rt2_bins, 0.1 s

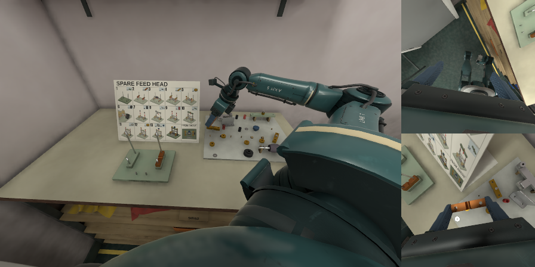R 427 -430 989, 40 14 -91, 33 -94 0, 75. L 305 177 1165, 0 0 -100, 0 -100 0, 110. Base. Head -42 40. Camera 92 -57 1322, 57 -51 -64, -67 -74 0

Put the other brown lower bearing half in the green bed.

0 136 148 133 128 128 137 104 128 128 128 128 128 128 0 128 128 128 128 128
